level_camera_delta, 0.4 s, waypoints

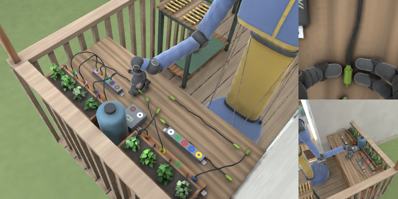R -65 1373 1043, 2 100 -2, 71 0 71, 24, tips 0 -23 158, 15 22 159, -15 23 160. Base. Camera 2195, 0 81 58, 100 0 0

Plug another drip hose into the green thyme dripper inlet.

R500502500500500500492t500504500i500497501m500496500 B500500500
